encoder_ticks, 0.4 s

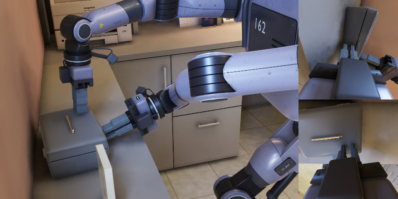R joints 96 6 -102 45 -80 81 -160, 605 -103 91, 9 1 -100, 30 -96 1, 18. L joints 83 -14 -121 75 -158 90 32, 538 -56 34, 93 16 -32, 32 5 95, 10. Torso joints 217. Camera 521 754 491, -11 -90 -42, -99 14 -5
3135,2120,884,2556,1136,2974,232,18,2994,1884,669,2906,256,3069,2408,10,217

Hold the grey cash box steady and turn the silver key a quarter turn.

3127,2117,880,2554,1132,2966,232,18,3034,1857,616,2902,317,3044,2204,7,216
